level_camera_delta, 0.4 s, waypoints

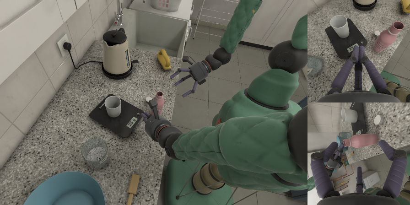R 161 589 539, -78 50 -37, 8 66 74, 102. L 23 599 378, -39 54 74, 67 -39 64, 2. Camera 740, 8 80 60, 99 -10 0

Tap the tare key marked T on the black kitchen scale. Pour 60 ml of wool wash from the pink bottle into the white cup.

R479545485487509490501 L495556538498505495498
